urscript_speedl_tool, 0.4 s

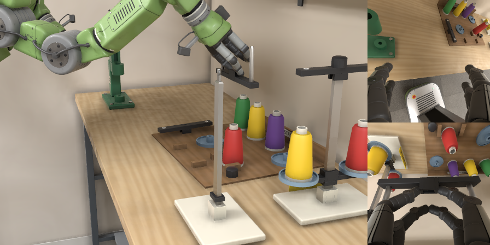R 130 218 1112, 63 74 23, -35 0 94, 27, tips 18 -21 146, 18 23 146, -18 6 141, -18 -7 142. L -371 305 1646, 62 76 -20, 13 -35 -93, 126, tips 18 74 147, 18 -74 147, -18 -74 147, -18 74 147. Base. Camera 516, 0 31 95, 100 1 0

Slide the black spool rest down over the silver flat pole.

speedl(in_tool([-0.024, -0.149, -0.184, 0.03, -0.01, 0.04]), a=5) # right
rq_move(229) # right
set_thumb([0.000, 0.000, 0.000]) # right
set_index([0.000, 0.000, 0.000]) # right
set_middle([0.000, 0.000, 0.000]) # right
set_ring([0.000, 0.000, 0.000]) # right
speedl(in_tool([0.000, 0.001, 0.000, 0.00, 0.00, 0.00]), a=5) # left
rq_move(0) # left
set_thumb([0.000, 0.000, 0.000]) # left
set_index([0.000, 0.000, 0.000]) # left
set_middle([0.000, 0.000, 0.000]) # left
set_ring([0.000, 0.000, 0.000]) # left
set_base([0.000, 0.000, 0.000])
